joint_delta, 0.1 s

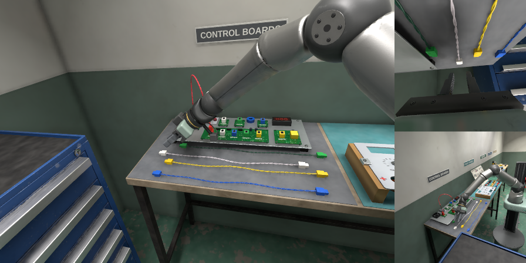R joints 43 48 4 81 70 31 -100, 673 -393 63, 76 3 -65, -2 100 2, 29. Torso joints 430. Base. Camera 384 162 438, 27 -83 -49, -96 -25 -10

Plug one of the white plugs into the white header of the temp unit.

R501521508489506490480500 B500500500
